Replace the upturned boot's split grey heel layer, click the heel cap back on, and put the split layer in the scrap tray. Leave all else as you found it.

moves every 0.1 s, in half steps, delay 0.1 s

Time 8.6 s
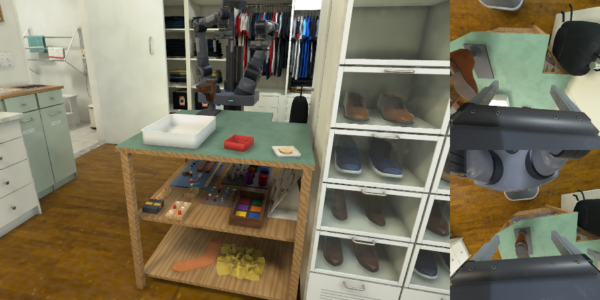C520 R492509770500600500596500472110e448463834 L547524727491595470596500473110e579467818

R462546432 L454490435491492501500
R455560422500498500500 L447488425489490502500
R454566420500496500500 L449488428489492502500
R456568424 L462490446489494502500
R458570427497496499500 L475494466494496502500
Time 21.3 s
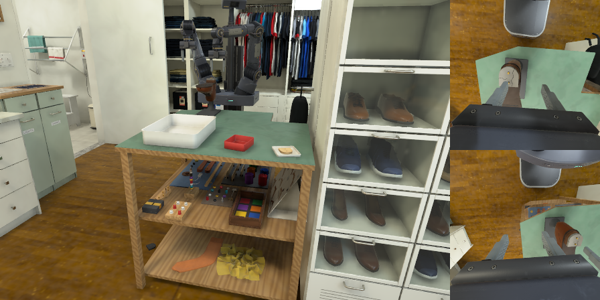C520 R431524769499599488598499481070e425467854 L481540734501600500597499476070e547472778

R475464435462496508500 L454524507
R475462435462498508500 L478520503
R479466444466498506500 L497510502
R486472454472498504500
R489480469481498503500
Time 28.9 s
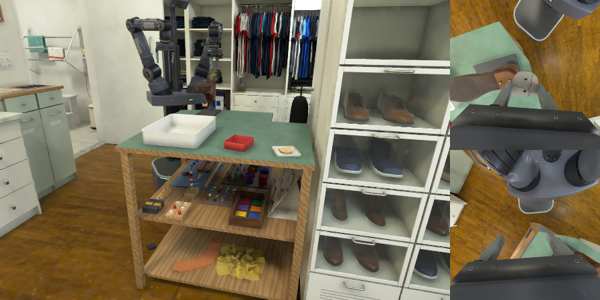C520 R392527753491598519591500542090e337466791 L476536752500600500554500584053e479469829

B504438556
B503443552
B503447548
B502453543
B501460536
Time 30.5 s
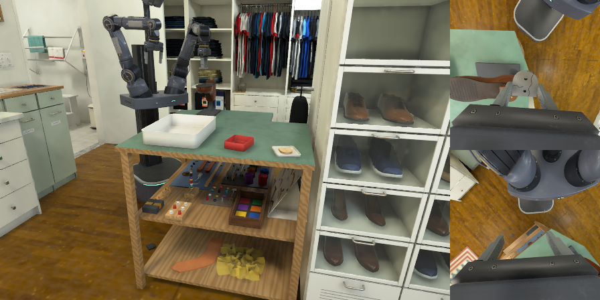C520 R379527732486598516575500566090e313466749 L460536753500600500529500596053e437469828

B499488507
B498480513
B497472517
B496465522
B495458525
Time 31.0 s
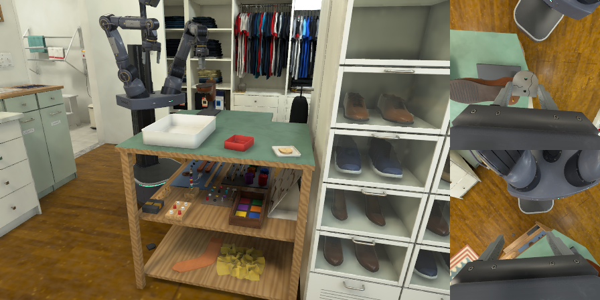C520 R375527728486598515572500569090e310466744 L455536752500600500525500597053e431469826

B495452530
B494446534
B494441537
B494436539
B494432541
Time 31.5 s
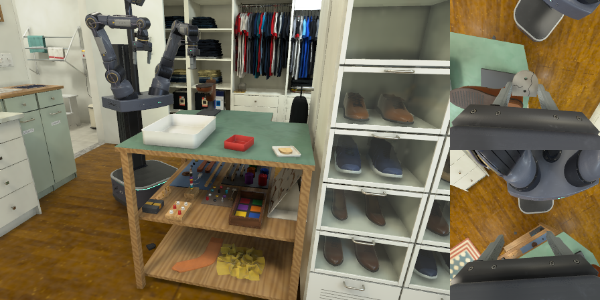C520 R363527714484598513564500577090e297466724 L440536748500600500513500599053e409469819

B494429544
B493426546
B493424547
B493423547
B494425546
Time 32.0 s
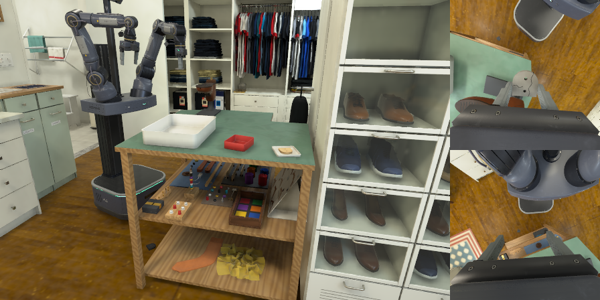C520 R349527693482598511551500586090e283466693 L420536739500600500497500600053e378469804

B494425547
B493425547
B493429544
B493431542
B494436539
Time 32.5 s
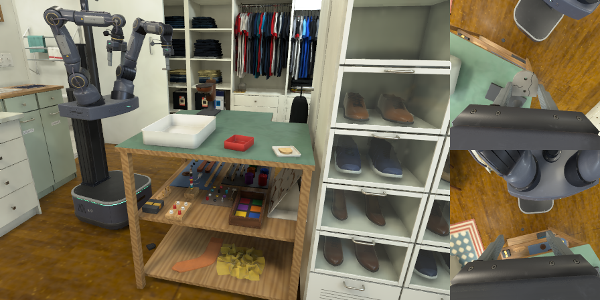C520 R339527670481598508536500593090e274466659 L401536726500600500481500598053e349469784

B494442536
B495447533
B496453529
B496459525
B496466521
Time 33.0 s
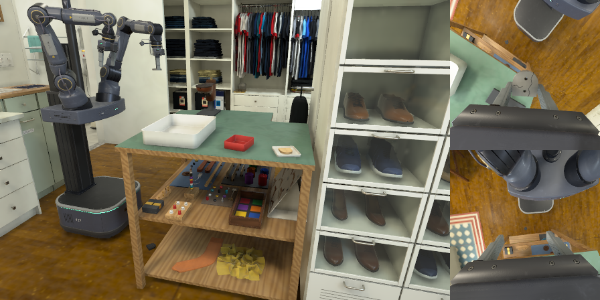C520 R335527652480598505525500597090e271466631 L389536715500600500470500595053e330469766

B497473517
B498481512
B498488508
hold
hold
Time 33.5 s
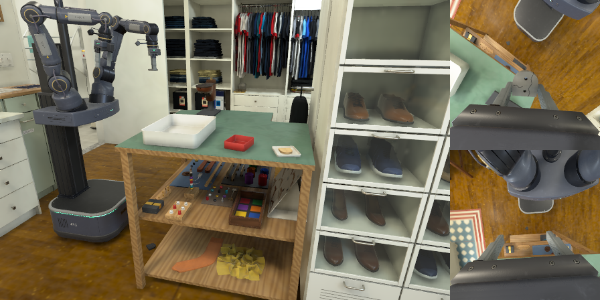C520 R333527644480598504520500598090e270466619 L385536710500600500465500594053e322469757

hold
hold
hold
hold
hold
hold
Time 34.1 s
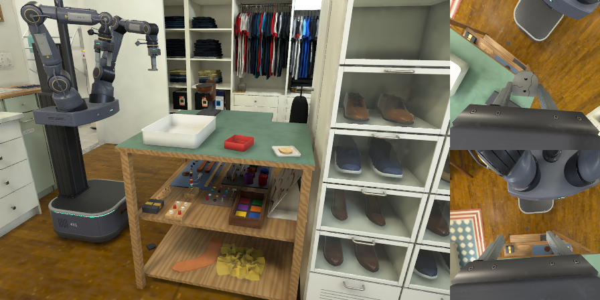C520 R333527645480598504520500598090e270466619 L385536711500600500465500594053e322469757

R498504501 L498502501
R498510501e500510500 L498510501e502512499
R497516499e500520500 L498518501e502520499
R497522499e500528500 L497524499e500528500
R498528501e500532500 L497528499e500532500
R498538501e501540502 L497536499e500540500
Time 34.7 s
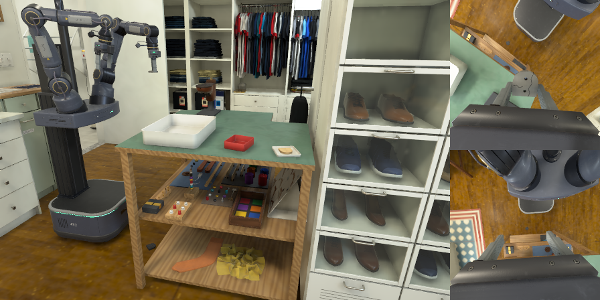C520 R333530645480598504520500598090e270469619 L385539711500600500465500594053e322472757

R498542501e501544502 L498542501e500544500
R498548501e500546500 L498548501e502546499
R497554499e502546499 L498554501e502546499
R497554499e502544499 L498552501e502546499
R498546501e500544500 L497546499e500544500
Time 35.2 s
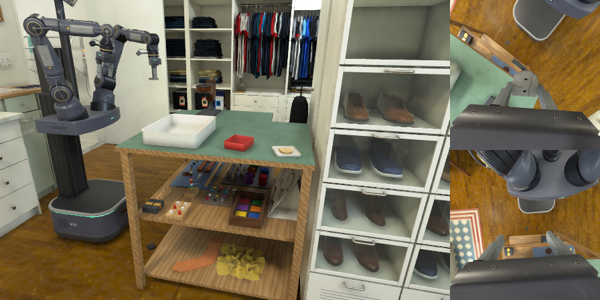C520 R333542645480598504520500598090e270480619 L385551711500600500465500594053e322483757

R498544501e501544502 L497544499e500544500
R497544499e501544502 L497542499e500544500
R497544499e500544500 L498542501e500544500
R498540501e500544500 L498538501e500544500
R498542501e500544500 L498542501e500546500
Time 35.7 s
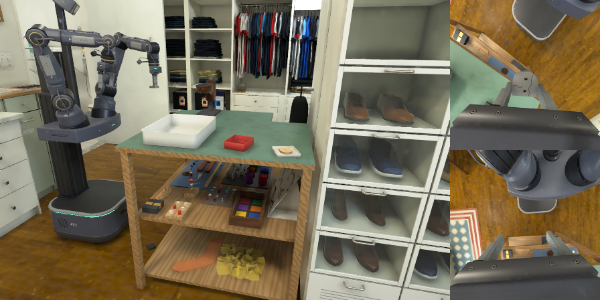C520 R333554645480598504520500598090e270491619 L385563711500600500465500594053e322494757

R498542501e500544500 L498542501e500544500
R497542499e500544500 L498542501e500544500
R497544499e500544500 L497544499e500544500
R498544501e500544500 L497544499e500544500
R498542501e502544499 L498542501e500544500
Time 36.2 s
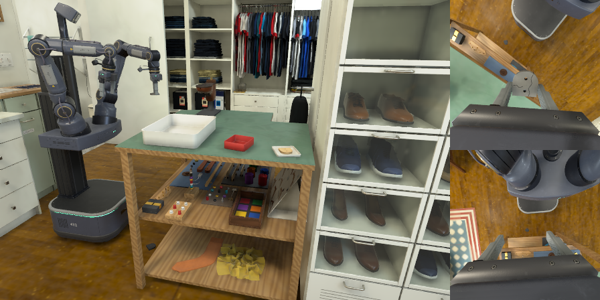C520 R333566645480598504520500598090e270503619 L385575711500600500465500594053e322506757

R498542501e500544500 L498542501e500544500
R497542499e500544500 L498542501e500546500
R498540501e501544502 L497540499e500544500
R498544501e501544502 L497544499e502546499
R498546501e501544502 L498544501e502546499
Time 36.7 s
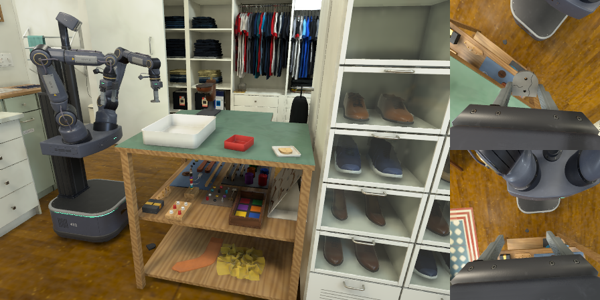C520 R333577645480598504520500598090e270514619 L385586711500600500465500594053e322517757

R497544499e500546500 L498544501e502546499
R497544499e502544499 L498542501e500544500
R498542501e502544499 L497542499e500544500
R498540501e501542502 L498540501e500544500
R498542501e501544502 L500542500e502544499
